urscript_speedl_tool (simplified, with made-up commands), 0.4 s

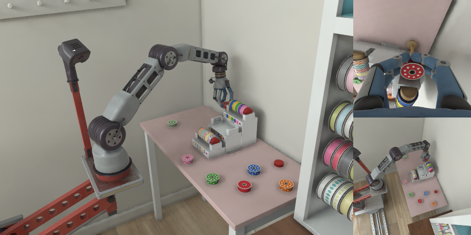R 223 688 1572, 10 99 -12, 75 1 66, 0, tips 18 -11 141, 18 5 139, -18 33 146, -18 -33 146. Base. Camera 856, -3 44 90, 100 6 0

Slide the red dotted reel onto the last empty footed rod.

speedl(in_tool([0.005, 0.001, 0.017, 0.00, 0.00, 0.00]), a=5)
rq_move(254)
set_thumb([0.000, 0.000, 0.000])
set_index([0.000, 0.000, 0.000])
set_middle([0.000, 0.000, 0.000])
set_ring([0.000, 0.000, 0.000])
set_base([0.000, 0.000, 0.000])
